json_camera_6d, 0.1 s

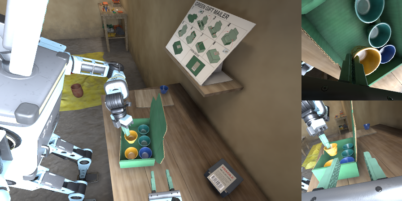R 37 294 587, -12 -59 80, 99 -4 12, 50. L -127 173 783, 17 83 53, 78 21 -59, 3. Base. Camera 1553, 6 -72 -69
{"right": {"position": [0.037, 0.294, 0.587], "rotation": [0.042, -0.807, -0.588, 0.992, -0.037, 0.122], "gripper": 0.050}, "left": {"position": [-0.127, 0.173, 0.783], "rotation": [0.606, -0.513, 0.608, 0.776, 0.213, -0.593], "gripper": 0.003}, "base": [0.000, 0.000, 0.000]}

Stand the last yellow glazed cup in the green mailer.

{"right": {"position": [0.037, 0.295, 0.587], "rotation": [0.043, -0.807, -0.589, 0.992, -0.037, 0.122], "gripper": 0.050}, "left": {"position": [-0.127, 0.202, 0.812], "rotation": [0.606, -0.513, 0.608, 0.776, 0.213, -0.593], "gripper": 0.000}, "base": [0.000, 0.000, 0.000]}
